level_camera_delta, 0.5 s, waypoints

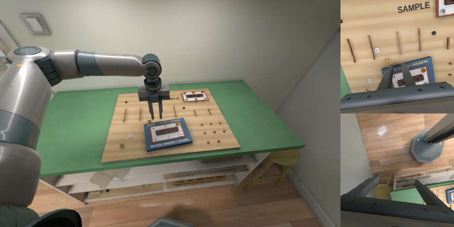R 543 225 98, 0 100 0, -98 0 22, 128. L -68 478 470, 1 100 0, 99 -1 11, 28. Base. Head 12 44. Camera 544, 0 70 71, 100 0 0

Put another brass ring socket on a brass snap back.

R500500500500500500500 L456519512500497501500 B500500500
